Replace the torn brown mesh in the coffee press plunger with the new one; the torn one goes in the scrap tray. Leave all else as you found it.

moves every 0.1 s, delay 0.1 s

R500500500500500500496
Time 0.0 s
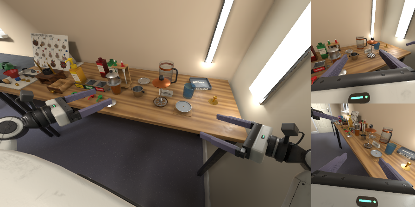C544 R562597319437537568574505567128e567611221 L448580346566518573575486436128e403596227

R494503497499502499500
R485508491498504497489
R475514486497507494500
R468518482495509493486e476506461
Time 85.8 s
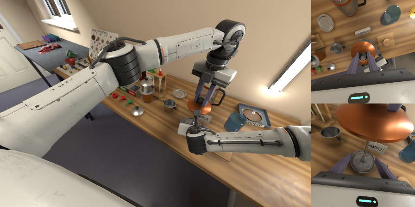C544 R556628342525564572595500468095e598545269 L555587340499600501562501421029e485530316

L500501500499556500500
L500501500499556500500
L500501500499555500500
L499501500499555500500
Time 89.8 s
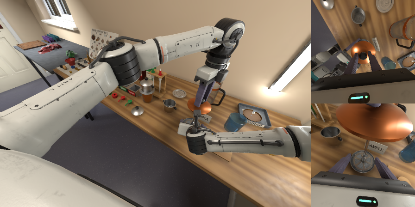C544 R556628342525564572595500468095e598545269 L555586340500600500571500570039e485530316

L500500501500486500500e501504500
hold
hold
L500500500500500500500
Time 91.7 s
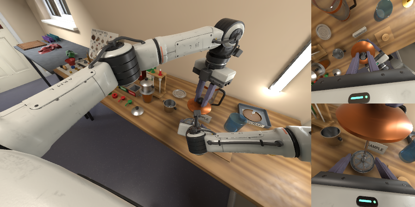C544 R556628342525564572595500468095e598545269 L555586340500600501544500410029e485530316

L500501500500555501500
L500501500500556500500
L500501500500556500500
L500500501500555500500
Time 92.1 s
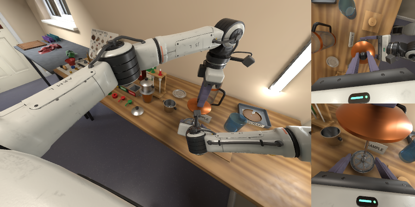C544 R556628342525564572595500468095e598545269 L555586340500600500463501407029e485530316

L500501501500555500500
L500500500500556500500
L500500500500556500500
L500501500500556500500
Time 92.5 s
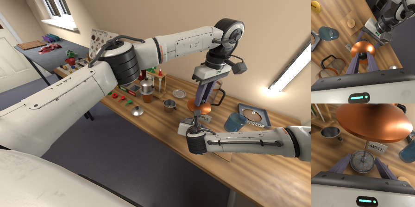C544 R556628342525564572595500468095e598545269 L555586340500600500406500465029e484530316

L500500500500556500500
L500500500500552500510
L500500501500532500500
L500500501500511500500
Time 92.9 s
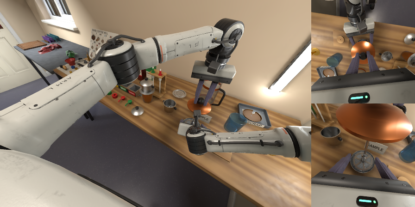C544 R556628342525564572595500468095e598545269 L555586340500600500408500540029e484529316

hold
L500500500500500500500
hold
L501501500500496500500
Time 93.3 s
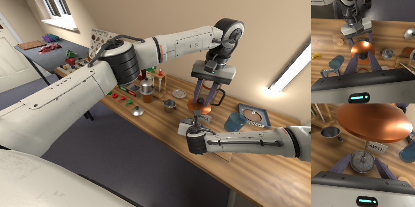C544 R556628342525564572595500468095e598545269 L555586340500600500410500544039e484529316

L501501501500477500500
L500501501500456500500
L500500500500446500500
L500500500500445500500
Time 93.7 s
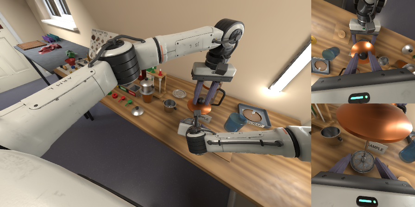C544 R556628342525564572595500468095e598545269 L555587340500600500400500501039e485529316

L500500500500445500500
L500500501500445500500
L500500500500445500500e501504500
L500500500500444500500
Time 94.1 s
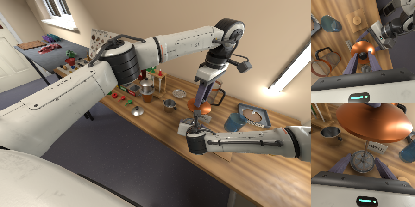C544 R556628342525564572595500468095e598545269 L555586340500600500431500428039e485529316

L500501500500444500500
L500501501500445500500
L500500500500445500500
L500500500500445500500
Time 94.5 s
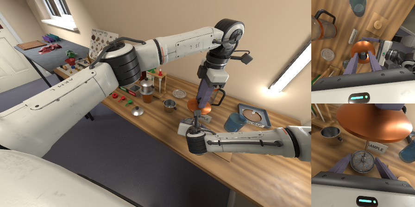C544 R556628342525564572595500468095e598545269 L555587340500600500507500400039e485531316

L501500500500445500500
L501500500500444500500
L500500500500444500500
L500501500500445500500
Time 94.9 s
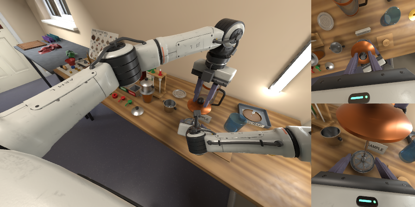C544 R556628342525564572595500468095e598545269 L555586340500600500579500438039e485531316

L500501500500445500500
L500500500500445500500
L500500501500445500500
L500500501500444501500
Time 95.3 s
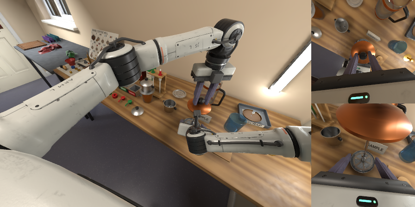C544 R556628342525564572595500468095e598545269 L555587340500600500599500516039e485531316

L500500500500444501500
L500500500500448500476
L500500500500467500500
L500501500500486500500
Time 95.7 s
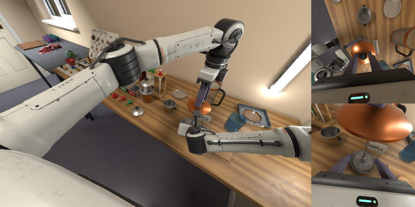C544 R556628342525564572595500468095e598545269 L555587340500600500559500580039e485531316

hold
hold
hold
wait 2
L500500500500523500500
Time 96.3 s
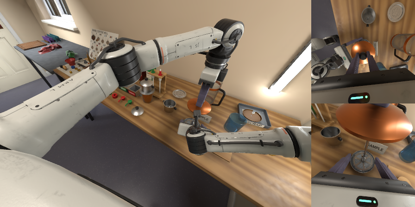C544 R556628342525564572595500468095e598545269 L555587340500600500554500584029e485531316

L500500500500546500500
L500500500500555500500
L500500500500556500500
L500500500500556500500
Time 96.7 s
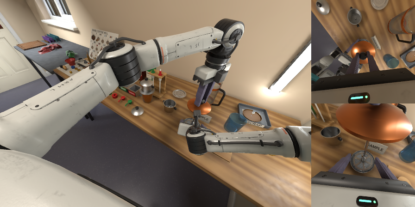C544 R556628342525564572595500468095e598545269 L555587340500600500590500544029e485531316

L500500500500555500500
L500500501500555500500
L500500501500556500500
L500500500500556500500
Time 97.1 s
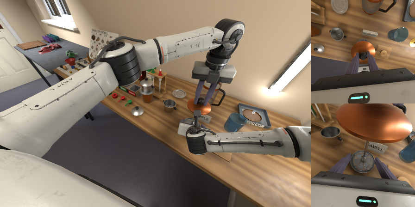C544 R556628342525564572595500468095e598545269 L555587340500600500593500463029e485530316

L500500500500556500500
L500500500500555500500
L500500500500555500500
L500500500500556500500
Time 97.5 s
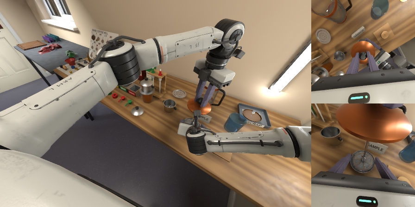C544 R556628342525564572595500468095e598545269 L555587340500600501535501406029e485530316

L500500500500556500500
L500500500500556500500
L501500500500556500500
L501500500500555500500
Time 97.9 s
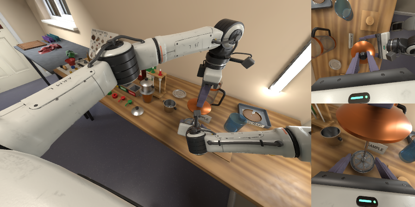C544 R556628342525564572595500468095e598545269 L555587340500600501454501411029e484530316

L500500500500555500500
L500500500500556500500
L500500500500556500500
L500500500500556500500
